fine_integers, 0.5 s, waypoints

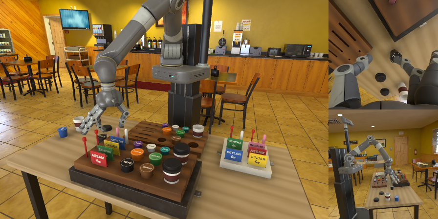R 574 82 93, 0 0 -100, 95 -31 0, 59, tips 0 -42 176, 30 124 157, 0 40 178, -30 125 157. Base. Camera 1004 790 478, -70 -62 -36, -67 74 1
57413,8197,9297,-25407,-18406,31,5850,0,-4205,17591,3034,12438,15713,0,3975,17814,-3034,12466,15694,0,0,0

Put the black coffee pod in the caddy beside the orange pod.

61450,5182,7176,-25097,-19002,2,5906,0,-4220,17595,3034,12501,15676,0,3973,17813,-3034,12444,15729,-6,0,3
